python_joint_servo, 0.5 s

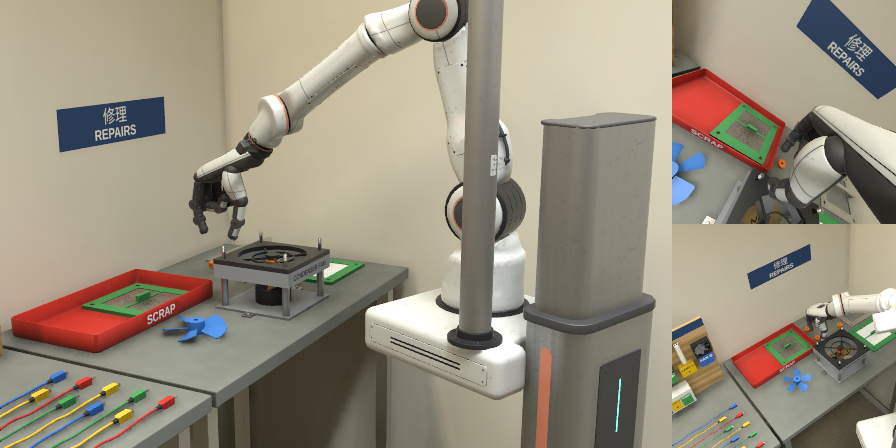R joints -18 9 116 7 18 -19, 621 215 170, 6 2 -100, 92 38 6, 33, tips 21 29 176, 22 104 178, 9 62 105, -14 57 94, -30 55 84. Torso joints 539. Base. Camera -953 1188 605, 75 -62 -23, -64 -77 0
arm.servo_j([-0.309, 0.152, 2.021, 0.124, 0.310, -0.336])
arm.gripper.move(0.033)
arm.move_thumb(0.021, 0.029, 0.176)
arm.move_index(0.022, 0.104, 0.178)
arm.move_middle(0.009, 0.062, 0.105)
arm.move_ring(-0.014, 0.057, 0.094)
arm.move_little(-0.030, 0.055, 0.084)
torso.move(0.539)
base.move(0.000, 0.000, 0.000)

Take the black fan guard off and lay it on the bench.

arm.servo_j([-0.149, 0.004, 2.270, 0.649, 0.288, -0.976])
arm.move_index(0.021, 0.105, 0.178)
arm.move_middle(0.008, 0.062, 0.106)
arm.move_ring(-0.014, 0.057, 0.093)
